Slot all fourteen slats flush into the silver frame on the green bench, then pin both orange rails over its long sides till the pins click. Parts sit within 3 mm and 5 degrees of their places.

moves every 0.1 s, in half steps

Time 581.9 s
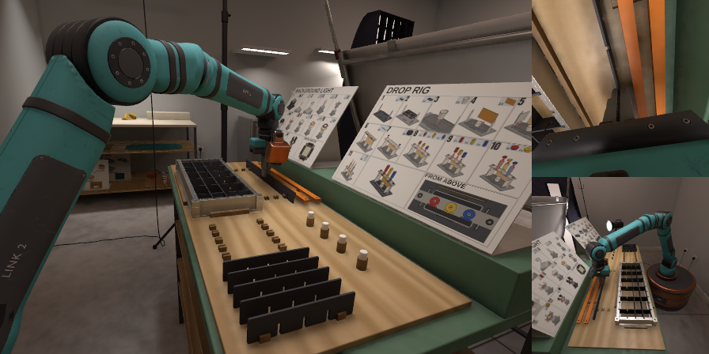C516 R502567485500600500593500537002

R478420489
R454418480
R426434469
R404458460
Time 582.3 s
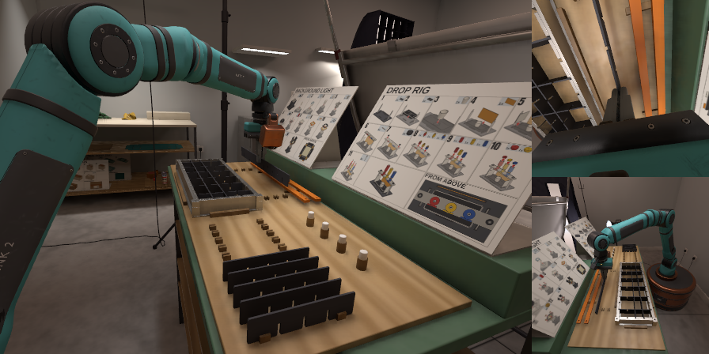C516 R495554482500600500593500537002

R391482455
R389494454
R397504455
R410510460
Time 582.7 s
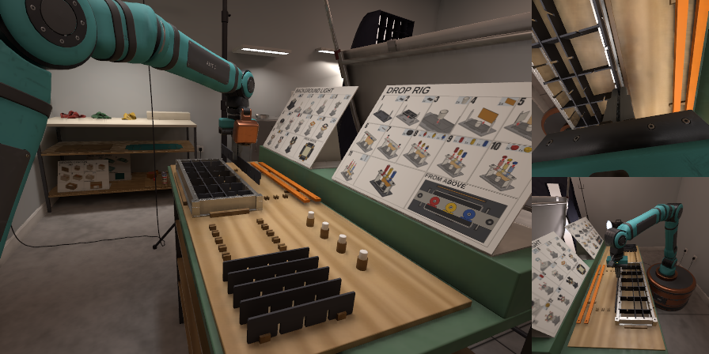C516 R475553474500600500593500537002

R436518473
R458520481
R482516491
R493506495
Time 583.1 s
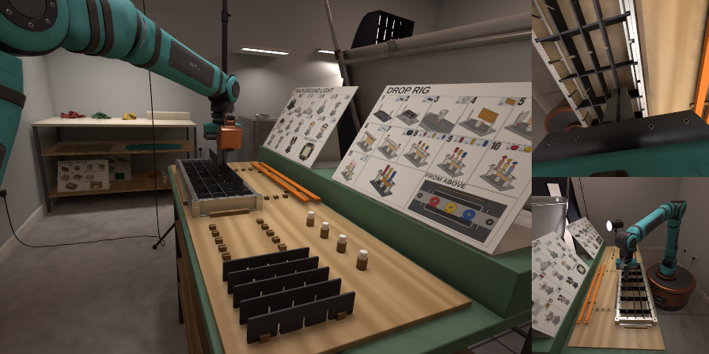C516 R466556471500600500593500537002

hold
hold
hold
R499498497
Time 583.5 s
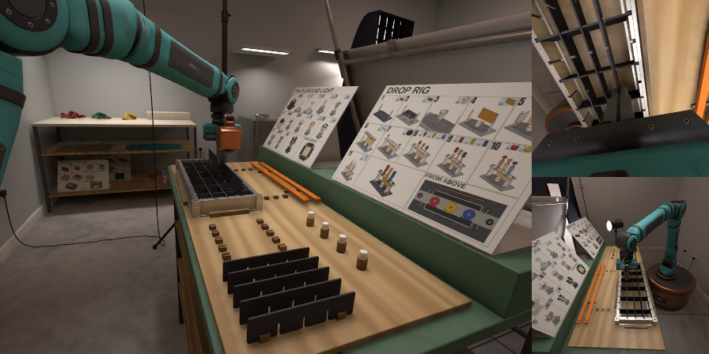C516 R466557471500600500593500537002

R499502497
R499506497501500498500
R499510497
R499516497
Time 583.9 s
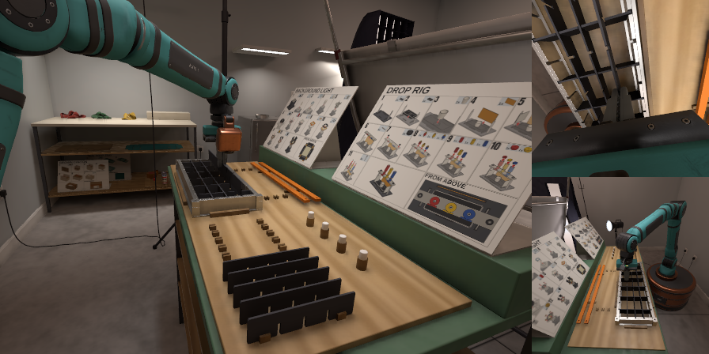C516 R466558471500600500593500537002

R499520497
R501522498
R501520498
R499522497
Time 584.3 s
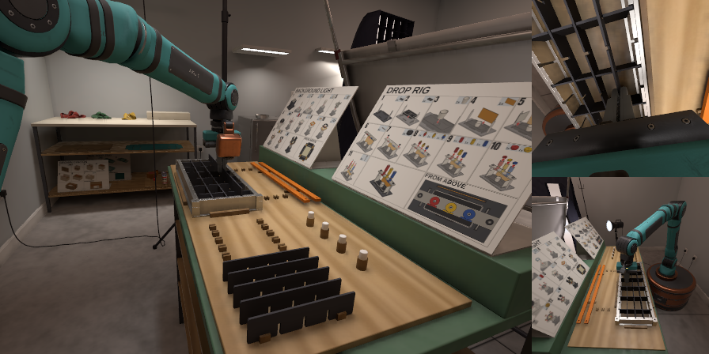C516 R466562471500600500593500537002

R499524497
R499522497
R499518497
hold
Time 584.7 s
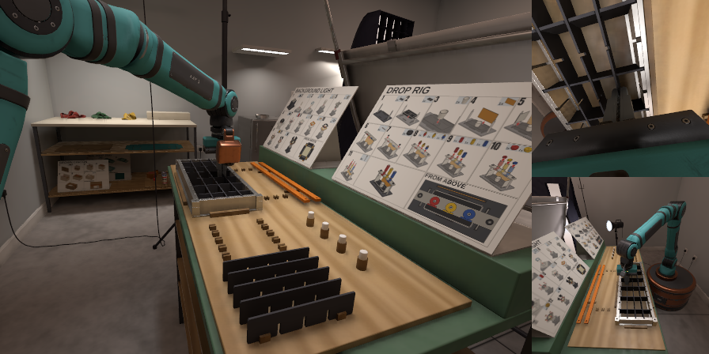C516 R466567471500600500593500537002

R499502497
hold
hold
R501500498500500500518
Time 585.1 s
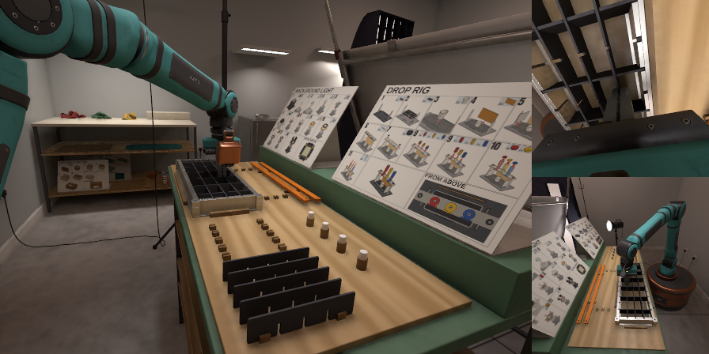C516 R466567471500600501593499537002

hold
hold
R499496497
hold
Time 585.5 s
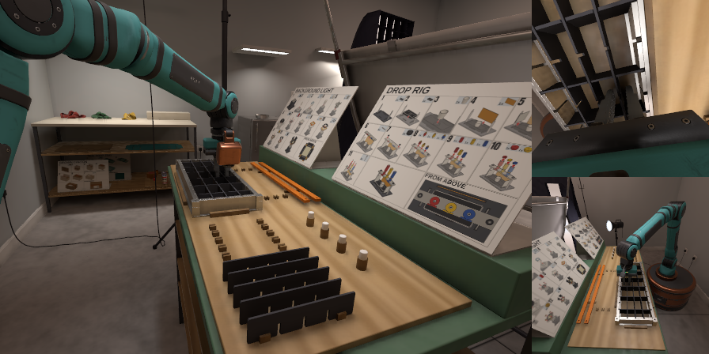C516 R466568471500600500593500537020

hold
hold
R500470496
R503444488500498500500
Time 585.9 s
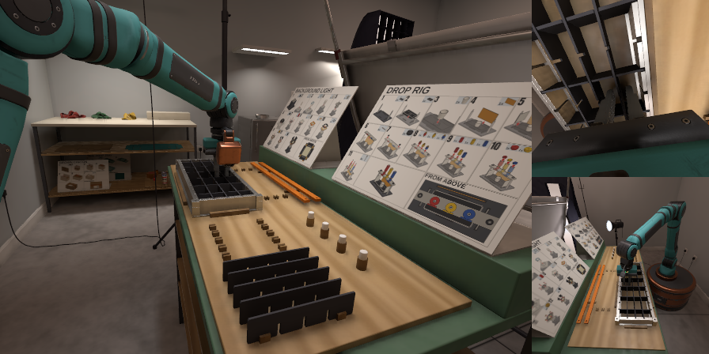C516 R466567471500600500593500537020

R512434458500486500500
R527446422500472500500
R536466396500460500500
R540482386500456500500
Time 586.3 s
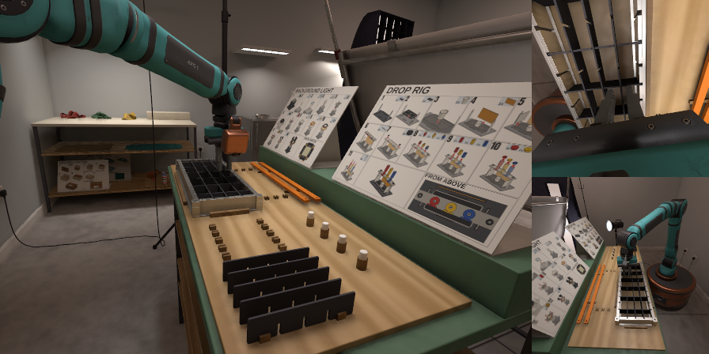C516 R470557459500600500587500550020

R539494384500456500500
R541496383500456500500
R540496381500456500500
R540496382499456499500
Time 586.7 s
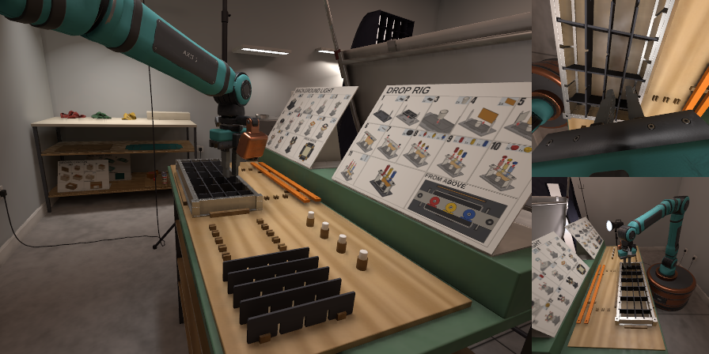C516 R478557438500600501569500572020

R540498382499456499500
R541496383499456498500
R541496382500456500500
R541496383500456500500
